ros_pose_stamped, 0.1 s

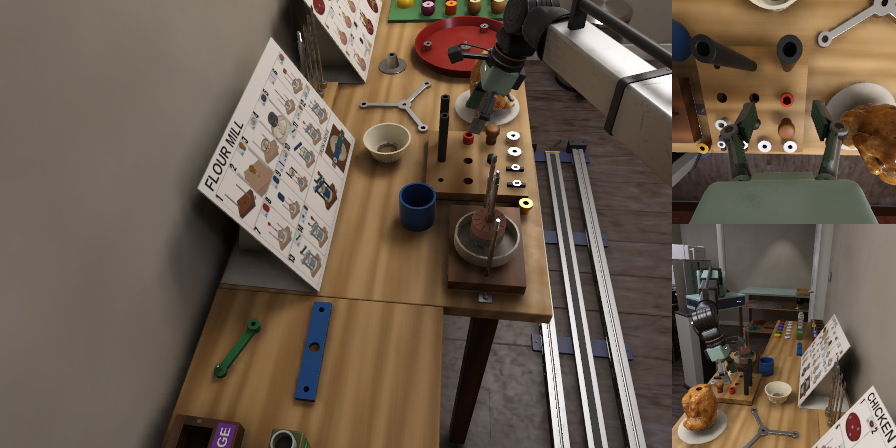R 759 -447 98, 27 18 -94, 56 -83 0, 70. Camera 377 333 779, 48 -44 -76, -76 -64 -11
pose: {position: {x: 0.7594, y: -0.4472, z: 0.0977}, orientation: {x: -0.944, y: -0.286, z: -0.160, w: 0.049}}
gripper: {position: 0.0701}

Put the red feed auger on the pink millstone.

pose: {position: {x: 0.7628, y: -0.4516, z: 0.0848}, orientation: {x: -0.945, y: -0.271, z: -0.175, w: 0.052}}
